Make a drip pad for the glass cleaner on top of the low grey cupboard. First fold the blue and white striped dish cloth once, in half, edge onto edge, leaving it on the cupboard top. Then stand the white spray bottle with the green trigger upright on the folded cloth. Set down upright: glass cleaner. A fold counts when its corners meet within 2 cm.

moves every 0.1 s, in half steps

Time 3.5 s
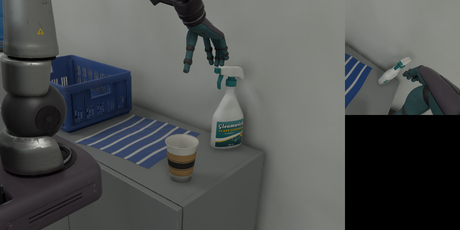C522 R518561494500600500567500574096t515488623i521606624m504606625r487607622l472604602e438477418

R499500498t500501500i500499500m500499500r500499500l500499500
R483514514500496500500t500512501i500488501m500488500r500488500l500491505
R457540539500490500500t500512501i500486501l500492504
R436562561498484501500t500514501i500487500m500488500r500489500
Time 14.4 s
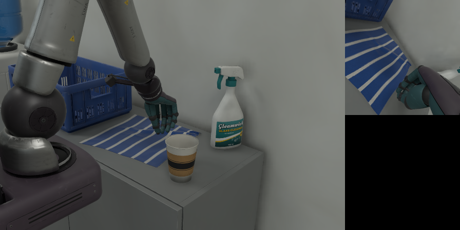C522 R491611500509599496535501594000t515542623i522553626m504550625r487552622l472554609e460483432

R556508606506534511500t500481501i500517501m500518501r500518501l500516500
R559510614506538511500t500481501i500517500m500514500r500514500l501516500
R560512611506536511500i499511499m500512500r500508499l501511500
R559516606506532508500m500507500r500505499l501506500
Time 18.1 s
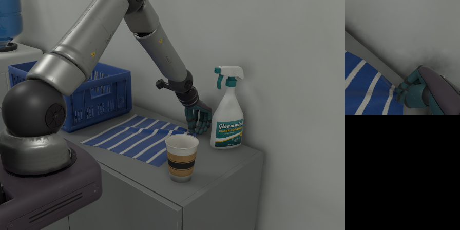C522 R520632547499600500560501580000t515538626i522552626m504550626r487548622l472552609e469515476

Rt500510497i499493498m500498499
Rt501516494i498490496m500497498
Rt501519493i498489496m500495498
Ri499489496
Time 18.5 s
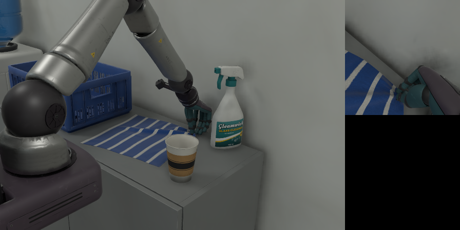C522 R519632547499600499560501580000t514540625i521551626m504549625r487547622l472549609e469515476

hold
Ri499489496
R496506495
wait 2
R499496496500500500500
R498490494
R498482494
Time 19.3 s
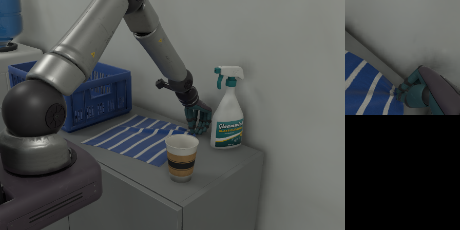C522 R519632547499600499560501580000t514543625i521549625m504548625r487547622l472549609e469514476

R496472495
R493458488
R489450480
R491462479
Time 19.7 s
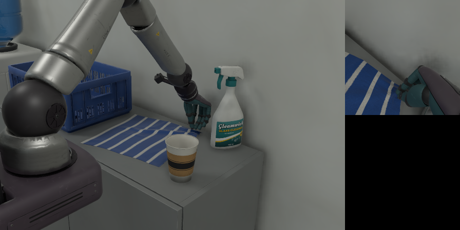C522 R518626545499600499560501580000t513544624i521549625m504548625r487547622l472549609e466510473

hold
Rt502499500i500501500m500502500r500504500l500504500
hold
hold
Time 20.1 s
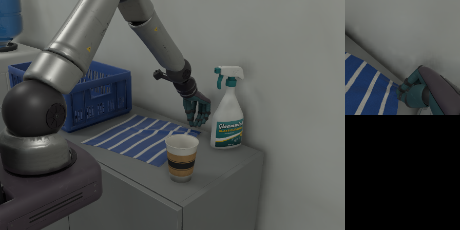C522 R518623544499600499560501580000t513542625i521549625m504550625r487550622l472552609e466508472

Rt502502500
Rt502503499
hold
Rt502502499
Rt502503499i500502500
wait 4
Rt501503499m500499500
hold
Ri501503501
Rt502502499
hold
Rt501502499
Rt501503499i500501500
Rt501504499
Ri500501500
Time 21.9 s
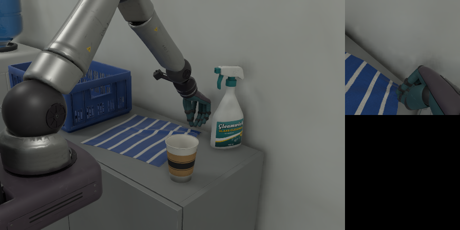C522 R518623544499600499560501580000t513541624i522549625m504550626r487551622l472553609e466508472

hold
hold
Rt501503499
hold
hold
hold
hold
hold
hold
Ri501503500
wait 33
Rt501503499
hold
hold
Rm501499499
hold
hold
hold
Rt501504498
Rt501504499i501504501
Rt501497500i501509502m499505501r500506500l499506501
Rt500485501i503519502m499513501r500514501l499515501
Rt500476500i502525501m500524502r500518500l499519500
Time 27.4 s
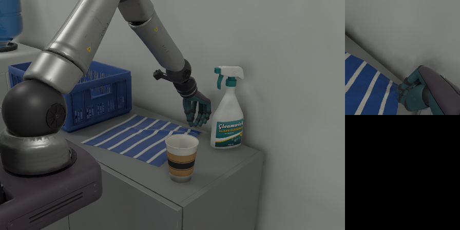C522 R518623544499600499560501580004t513537624i523556627m504556626r487557622l471560610e466508472

Rt500480500i500520499m500517500r500518500l501513500
Rt501489500m500511499r500511499l501509499
Rt501497500i498504499l501506499
Rt501500500
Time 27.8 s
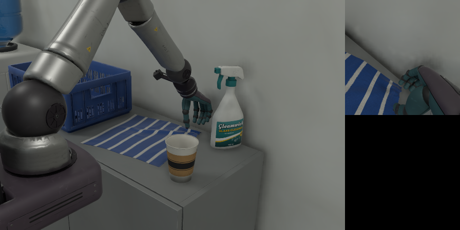C522 R518623544499600499560501580042t514517624i523575626m504574626r487574622l472575609e466508472

hold
Ri499500500
R500502497t501501500i499499500
R499516496500496500500
R498532494500492500500
